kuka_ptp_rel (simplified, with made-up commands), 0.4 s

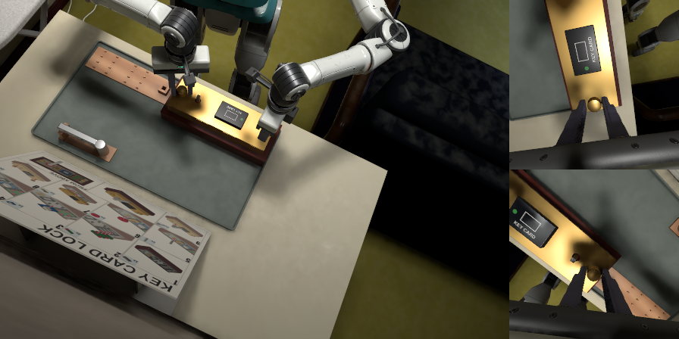R joints 87 17 -84 92 -93 95 55, 449 -29 100, 0 0 -100, 34 -94 0, 32. L joints 80 41 -74 92 -97 99 -55, 503 216 101, 0 0 -100, -97 25 0, 32. Torso joints 390. Base. Camera 944 121 1044, -33 9 -94, -21 96 16

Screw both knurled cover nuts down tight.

R: PTP_REL {A1 0.48, A2 -0.03, A3 -0.57, A4 0.00, A5 0.39, A6 -0.38, A7 -51.39}
L: PTP_REL {A1 -0.46, A2 -0.31, A3 0.71, A4 -0.06, A5 -0.56, A6 0.78, A7 51.01}
